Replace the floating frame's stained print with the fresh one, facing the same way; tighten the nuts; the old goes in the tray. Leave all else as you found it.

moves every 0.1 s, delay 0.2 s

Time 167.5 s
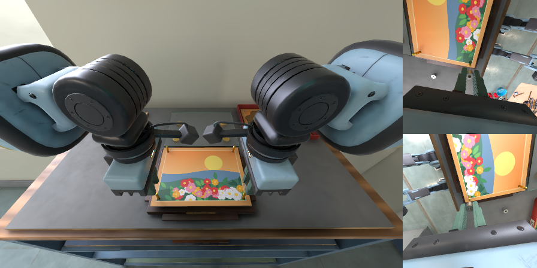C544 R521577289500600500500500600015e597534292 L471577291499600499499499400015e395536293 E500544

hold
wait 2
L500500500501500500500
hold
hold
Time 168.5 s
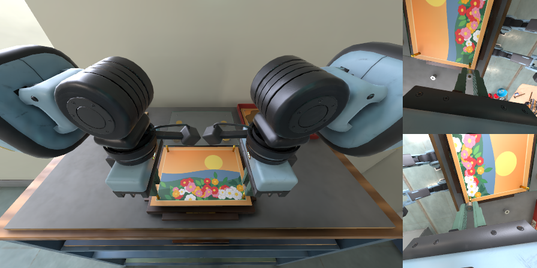C544 R521579289500600500501500600015e597535292 L471578291500600500500500400015e396536293 E500544

R500512500 L500512499
R500508500 L500508500
R500505500 L500504500
hold
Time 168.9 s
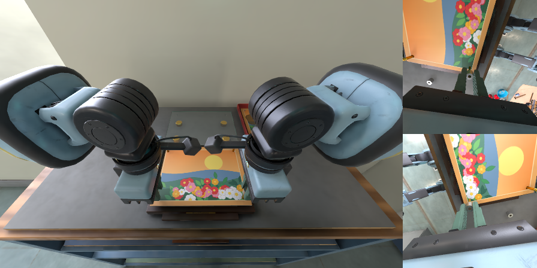C544 R522584289500600500501500600015e598538292 L471584291500600500500500400015e396540293 E500544

hold
hold
R500507500 L500507500
R501513500 L500514500
R501514500 L500514500
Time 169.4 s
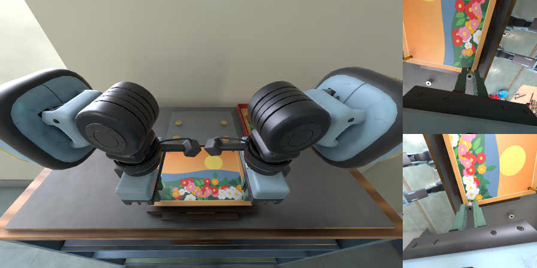C544 R522585289500600500501500600015e598539292 L471584291500600500500500400015e396541293 E500544

R501510500 L500510500
R501506500
L500501500
hold
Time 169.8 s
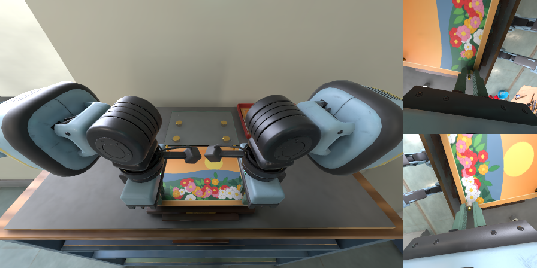C544 R522590289500600500501500600015e599542292 L471590291500600500500500400015e395544293 E500544

hold
R501500500500500499515 L500501500499500500515
hold
hold
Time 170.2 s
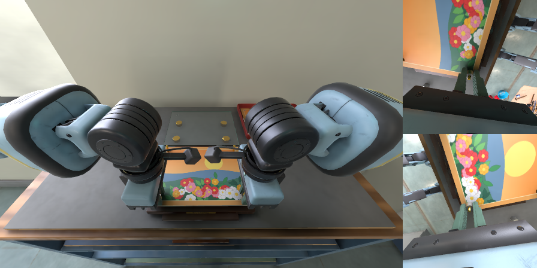C544 R522591289500600500501500600015e599543292 L471590291500600500500500400018e395544293 E500544

hold
R499491500 L500491500
R499475500e499484500 L500475500
R505470507e506480496 L494470508e494480496
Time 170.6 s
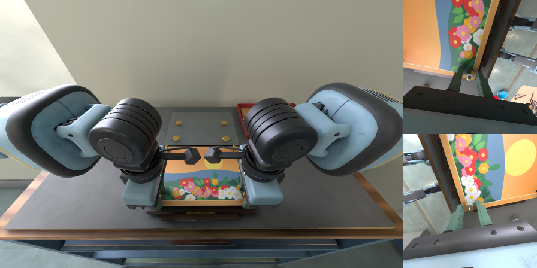C544 R522590289501600500501500600030e598543292 L471590291500600499500499400030e395544293 E500544

R516477520 L483477521e486486491
R524488531 L476488531
R527496536 L472497535
R528499537 L470500536
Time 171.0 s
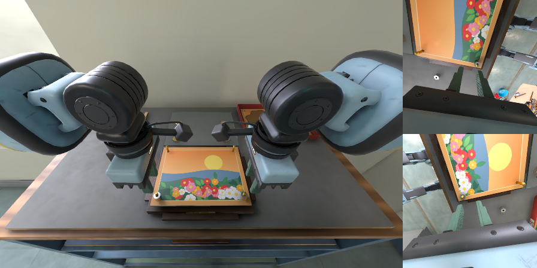C544 R526580295500600500501500600030e601536290 L466579297500600500500500400030e392538292 E500544

R528502536 L470501536
R526509533 L473508534
R522521529 L477519529500500500500
R515527521 L483526521
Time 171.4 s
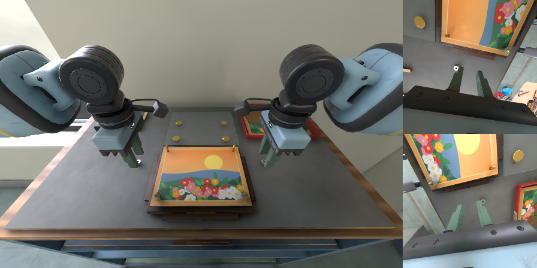C544 R539580311500600500501500600030e608539285 L453579313500600500500500400030e384540287 E500544

R508526510e504509497 L491526511
R503519503 L498519503
R501509500 L500509500
L500503500
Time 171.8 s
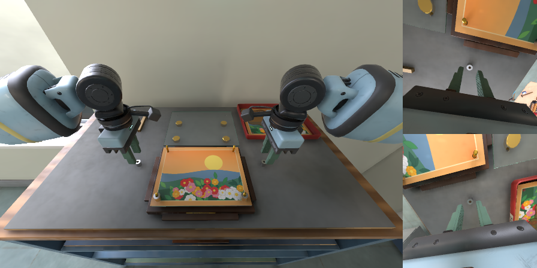C544 R544591319500600500501500600030e611544283 L447590321500600499500499400030e381546284 E500544

hold
hold
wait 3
R499504501 L500504500
R499509501500499500500 L500509500
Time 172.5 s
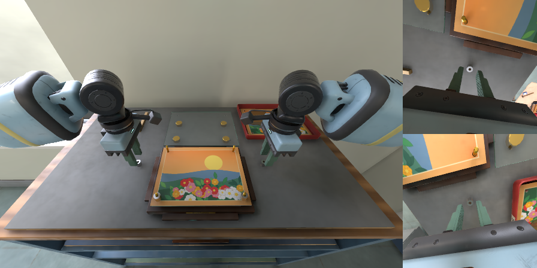C544 R544592319500600500501500600030e612545283 L447592321500600500500500400030e381547284 E500544

R499515501 L500515500
R500518500 L500517500
R500513500 L500512500
hold
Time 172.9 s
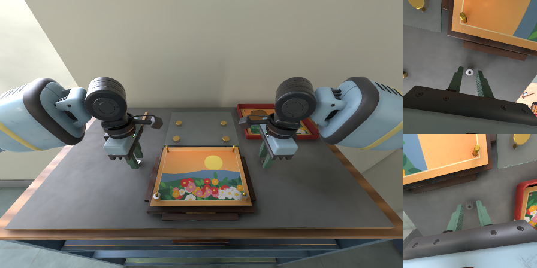C544 R544597319500600500500500600030e611547283 L447596321500600500500500400030e381549284 E500544

hold
hold
R500500500500500500482 L500500500500500499482
hold
L500500500500500500500
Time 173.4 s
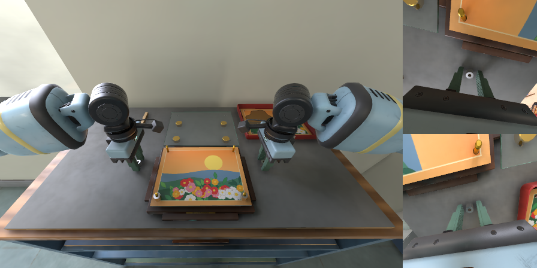C544 R544599319500600500500500600030e611548283 L447598321500600500500500400030e381551284 E500544

hold
R500498500 L500498500
R500494500500500500495 L500494500500500500495
R499483500 L501483501
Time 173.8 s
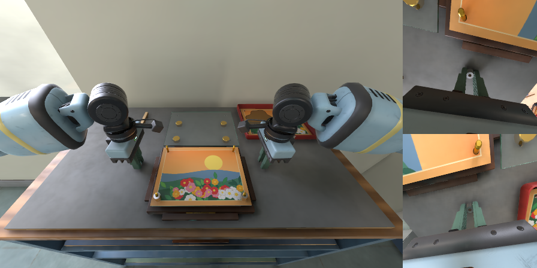C544 R544599319500600500500500600015e611548283 L447598321500600500500500400015e380551284 E500544

R497468501 L503469501
R490459503 L510460503
R480457505 L520458506e521476515
R469467509 L531468510e529469518
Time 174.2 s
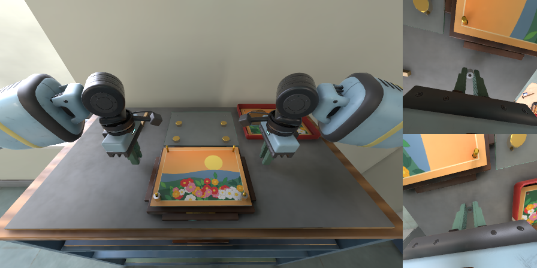C544 R543591319500600500500500600015e611545284 L448591321500600500500500400015e381547284 E500544

R459482513 L540483513e536476520
R459494513 L540494513501499500500
R467499510 L532499510
R480500506e483497507 L520500506
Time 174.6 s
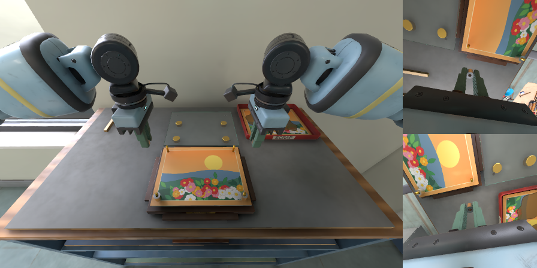C544 R530577323501600500500500600015e598538292 L461577325500600499499499400015e393537292 E500544

R492500502e494495502 L509500502
R498500500e499497500
Re500500500
hold
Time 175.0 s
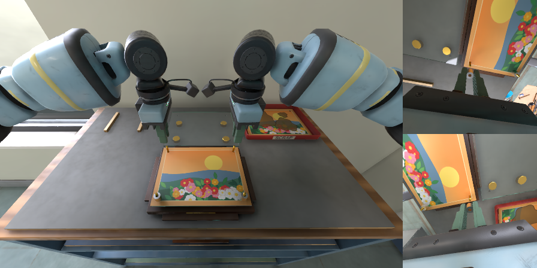C544 R521577326501600500500500600015e590536296 L470577328500600500500500400015e402536296 E500544

hold
hold
hold
R501506500 L500506500
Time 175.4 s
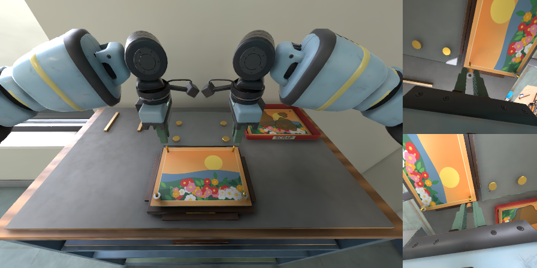C544 R521577326500600500500500600015e590536296 L470577328501600500500500400015e402536296 E500544

R501512501 L500512500
R500516501 L500516500
R500515500 L500515500
R500512500 L500512500
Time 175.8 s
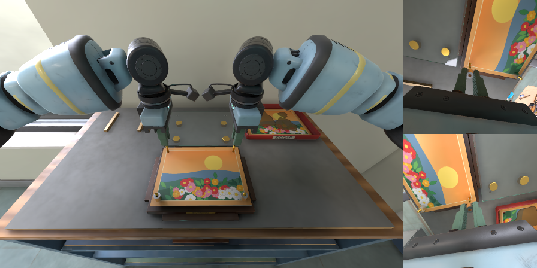C544 R521581326500600500500500600015e590538296 L470580328501600500500500400015e401538296 E500544

R500508500 L500508500
R500505500 L500505500
hold
hold
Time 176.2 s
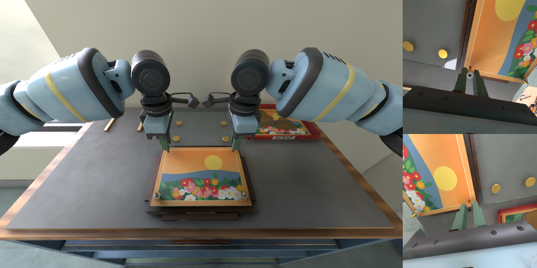C544 R521585326500600500500500600015e590541296 L470585328500600500500500400015e401540296 E500544

hold
R500507500 L500507500
R500514500 L500513500
R500514500 L500514500
R500510500 L500510500
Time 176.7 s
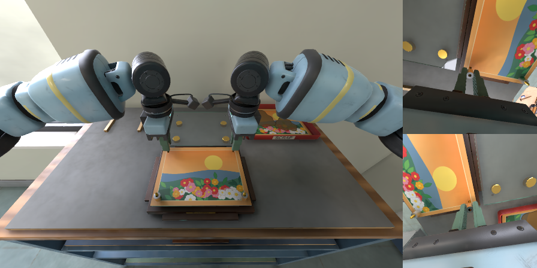C544 R521587326500600500500500600015e590542296 L470586328501600500500500400015e401541296 E500544

hold
hold
hold
R500500500500501500515 L500501500500501501515
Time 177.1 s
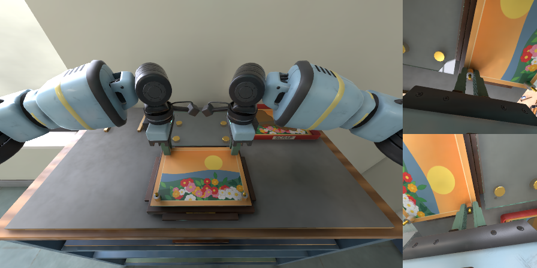C544 R521591326500600500500500600015e591544296 L470591328501600500500500400015e401544296 E500544

hold
L500501500500500500500
hold
R500491500 L500491500
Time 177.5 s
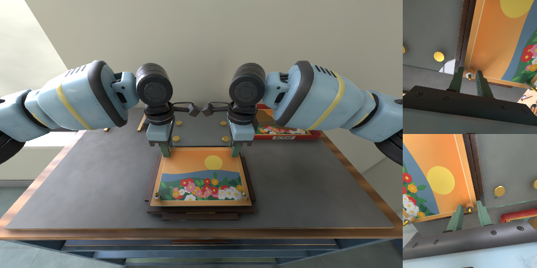C544 R521591326500600500501500600030e591544296 L470591328500600500500500400030e401544296 E500544

R500475500 L500475500
R504470510500500501500 L496470510500500499500
R511478528500500503500 L490477528500500498500
R515488542500500504500 L486489543499500497500
